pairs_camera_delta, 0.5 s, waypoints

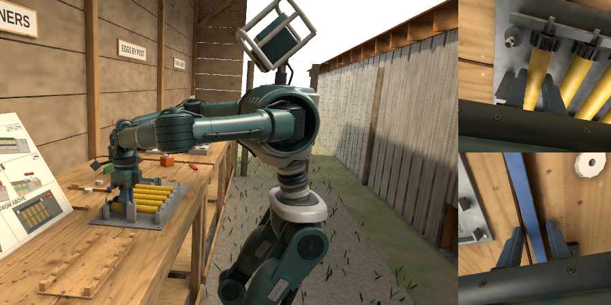R -436 102 1387, -6 99 15, -100 -6 0, 34. L -306 164 1015, 0 98 20, 8 -20 98, 22. Base. Camera 421, 6 -98 -20

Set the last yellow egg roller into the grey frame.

R: position x=+0 y=+0 z=+0 rotation rx=+0.4 ry=+0.0 rz=+0.1 grip=-34 | L: position x=-1 y=+1 z=+0 rotation rx=+0.0 ry=-0.1 rz=+0.1 grip=+18 | base forward=+0 left=+0 turn_left=+0.0
